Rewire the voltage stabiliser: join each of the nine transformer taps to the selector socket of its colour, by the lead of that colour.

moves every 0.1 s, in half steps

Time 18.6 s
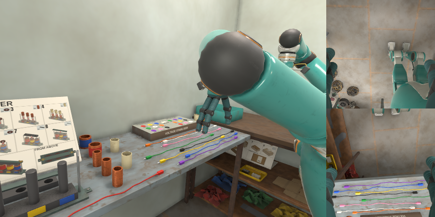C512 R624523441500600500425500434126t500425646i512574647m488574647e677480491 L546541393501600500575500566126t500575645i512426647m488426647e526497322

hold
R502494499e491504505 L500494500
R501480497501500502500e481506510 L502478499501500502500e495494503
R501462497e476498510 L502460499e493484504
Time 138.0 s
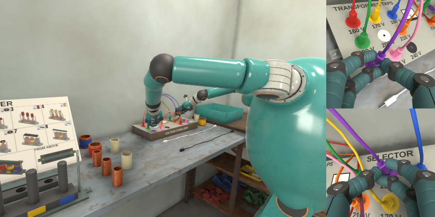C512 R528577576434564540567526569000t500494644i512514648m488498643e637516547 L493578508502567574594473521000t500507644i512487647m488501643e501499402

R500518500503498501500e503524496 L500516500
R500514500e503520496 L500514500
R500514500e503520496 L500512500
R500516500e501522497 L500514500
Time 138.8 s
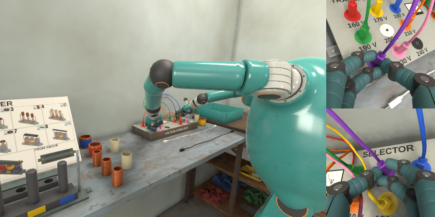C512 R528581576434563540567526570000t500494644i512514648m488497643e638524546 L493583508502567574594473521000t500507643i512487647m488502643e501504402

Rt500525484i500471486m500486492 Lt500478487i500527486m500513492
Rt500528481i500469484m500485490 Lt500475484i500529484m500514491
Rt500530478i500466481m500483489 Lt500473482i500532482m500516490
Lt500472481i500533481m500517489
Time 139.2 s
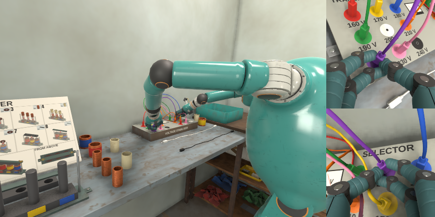C512 R528581576434563540567526570000t500496643i512514648m488496642e638524546 L493583508502567574594473521000t500506643i512487647m488504642e501504403

hold
Rt500529479
hold
hold
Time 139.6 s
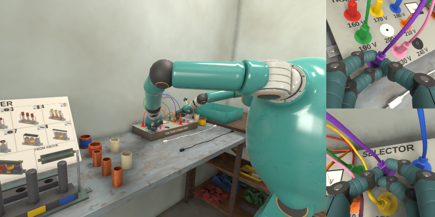C512 R528581576434563540567526570000t500496643i512514648m488496642e638524546 L493583508502567574594473521000t500506643i512487647m488505641e501504403

hold
hold
hold
hold
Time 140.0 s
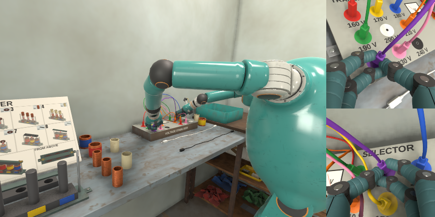C512 R528581576434563540567526570000t500496643i512514648m488496642e638524546 L493583508502567574594473521000t500506643i512487647m488505641e501504403

hold
hold
hold
R500510500 L500510500
R500520500e499518494 L500518500
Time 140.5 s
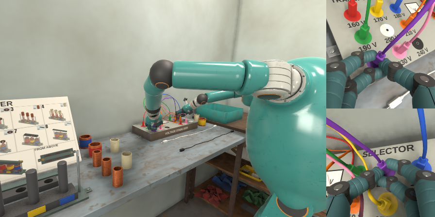C512 R528582576433563540567526570000t500496643i512514648m488496642e638524546 L493584508502567574594474521000t500506643i512487647m488505641e501504403

R500526500e501526493 L499524498
R500530500e499528494 L500528500
R501534502e499528494 L500532500
R501536502e499526494 L499528498
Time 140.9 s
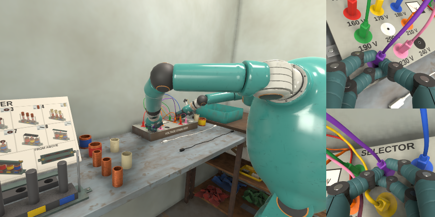C512 R528583577433562540566526570000t500496642i512514648m488496642e638529544 L493585509502566575594474521000t500506642i512487647m488505641e502506403

R502530499e501524493 L500528496t500472480i500531483
R502532499e500522496 L499530498
Re500518496
hold
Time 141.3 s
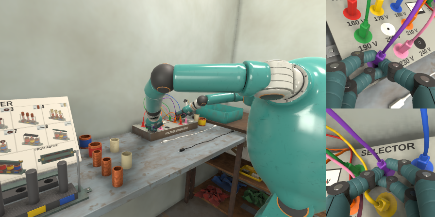C512 R528584576432561541566526570000t500496642i512514648m488496642e639531544 L493585509502565576594474521000t500505642i512487647m488505641e502507403

hold
hold
hold
hold
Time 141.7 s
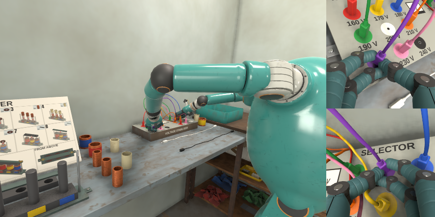C512 R528584576432561541566526570000t500496642i512514648m488496642e639531544 L493586509502565576594474521000t500505642i512487647m488505641e502507403

hold
hold
R502520499 L500520496
R502512499e502508499 L500512496
R502506499e504510498 L498506496
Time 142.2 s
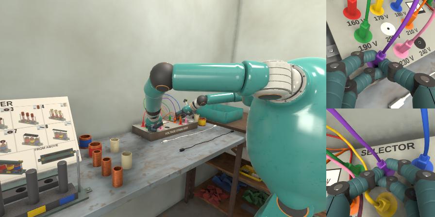C512 R528583576433562540566526570000t500496642i512514648m488496642e639532544 L493585509502566575594474521000t500505642i512487647m488505641e501506403

R502502499e504508498 L498502496
R502498499e503508496 L498498496
R502496499e503506496 L498496496
Re500502496
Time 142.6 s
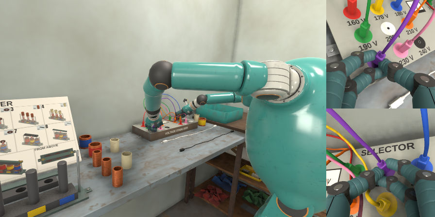C512 R528583577434563540567526570000t500496642i512515648m488496642e640534544 L493585509503567574594473521000t500505642i512487647m488505641e501505403

R502496499
hold
hold
R504510498 L501510497
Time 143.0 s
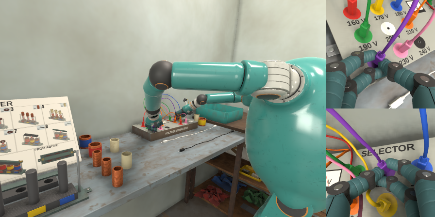C512 R527583577434563540567526570000t500497642i512515648m488496642e640534544 L493585509503567574594474521000t500505642i512487647m488505641e501505403

R504522498t500528480i500466481e499522489 L501520497t500478487i500525488m500512493
Rt500519488i500474487m500492495e499524489 Lt500492496i500509497m500504498
R504516498t500501498i500489494m500508501 L500514496t500501500i500499500m500499500
R502512499t500488503i500500498m500519505e501516497 L501510497t500502500i500498500m500498500
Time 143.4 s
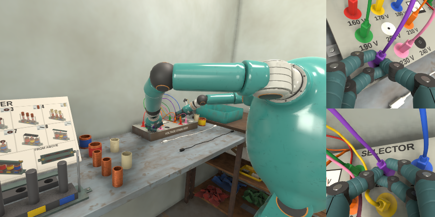C512 R528583577433562540566526570000t500494642i512515648m488499642e640536542 L493585508502567574594474521000t500508643i512485648m488503642e502506403

R502506499t500486503i500502498m500519504e501518497 L501504497t500502500i500497500m500498500
R501502497t500486503i500503499m500516504 L502500499t500503500i500496500m500496500
R501496497t500490502 L502496499t500505501i500496499m500486503
R511486494t500493501i500501500m500506502 L500484491t500506502i500498499m500485504
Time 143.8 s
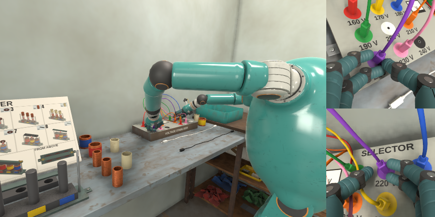C512 R528582576433563540567526570020t500480646i512517646m488516646e640538542 L493584508502567574594473521006t500512643i512481647m488496643e501505403

R518474491499500498500t500496501m500502501 L501470481498500501500t500506502i500501499m500486504
R525460487501496488500t500499500i500499500 L504456478491504505500m500491503
R531452486502490478500t500502500m500499500 L508452477481508508500t500503501i500502500m500495501
R534456487503486471500t500504500 L512456480476508510500e513422516
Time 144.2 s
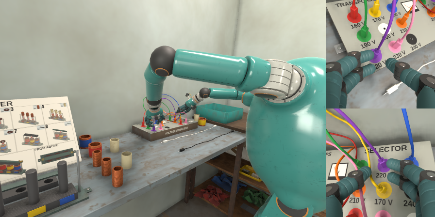C512 R534572574438569538565518573021t500478646i512516646m488517647e644532546 L494575503502573568596480520016t500516645i512483647m488485646e502494400

R535466488503484467500t500505500 L514464484473510512500e518426525
R536470490502482465500 L515468485471510513500m500499500e519438526
R538474491502482465500t500502499 L517474484469510514500
R541478487503482467500 L519478485469510514500
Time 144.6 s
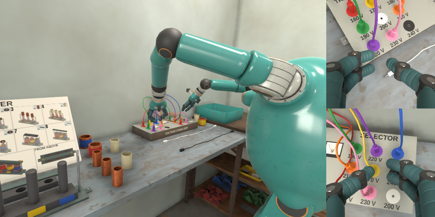C512 R542566571453582533557500582017t500483646i512516646m488516647e645521549 L497568499498586551599494515017t500517645i512483647m488484646e506479406

R544478488505484466500 L522478486471510513500
R548482488505484466500 L524482485471510513500
R550486487502484465500 L526486484471510513500
R553490488502484465500e503466505 L528488485471510513500
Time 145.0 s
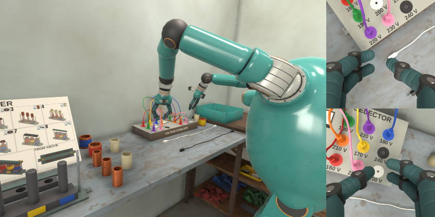C512 R552563569468590531547486587016t500483645i512516646m488516647e645514550 L501565496493594534600505509017t500517645i512483647m488484646e510471412

R554492487503482467500 L528492485471510513500
R559494487505482466500 L530494484471512513500
R561498486505484466500 L533496485471512513500
R562500485503484467500e509474504 L535502484470510516500
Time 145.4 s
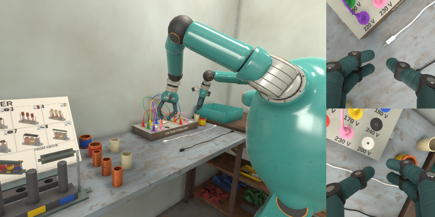C512 R567561565489594531528472592016t500483645i512516646m488516647e647508551 L508563492484598512599517497017t500517645i512483647m488484646e515466420

R564504484502484465500e511472503 L534504482472510515500e534480552
R569506484504484464500 L535506481471510513500
R568510482503484467500 L536508483471510513500
R570514483503482467500 L538514482471510513500
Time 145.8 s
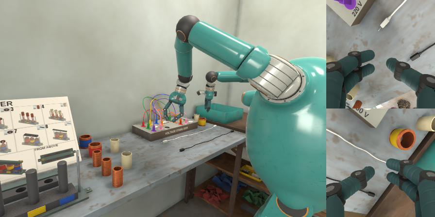C512 R582563562509594534508465593016t500483645i512516646m488516647e650504552 L516565487473596493595525484017t500517645i512483647m488484646e522463430

R575518483505482466500 L540516481471510513500
R577522482505484466500 L542520480472510515500
R577526482505484466500e513490502 L542526480472510515500
R574530481503484467500e507478501 L542530480471510513500
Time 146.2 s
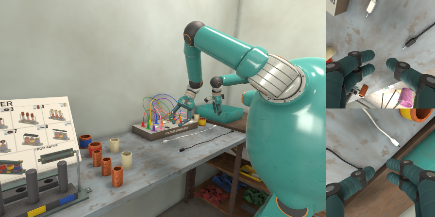C512 R599568558527588540487462592016t500483645i512516646m488516647e654503553 L524569482462589476591531471017t500517645i512483647m488484646e531464442

R575534483503484467500e503478501 L539536479471510513500
R574540481502484465500e495482498 L539542479471510513500
R572548482503484467500e490496498 L538550482471510513500
R558550485503484471500e482502496 L534552487475510513500
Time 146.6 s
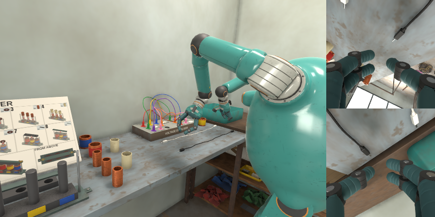C512 R615576555542578546467466588016t500483645i512516646m488516647e654499553 L532578478451578461585532458017t500517645i512483647m488484646e540473455

R548558488502486474500e475514495 L527556488481508510500
R530548493503492485500 L514548493489504506500
R514538497 L506538494
R504520498 L502520499e495522503
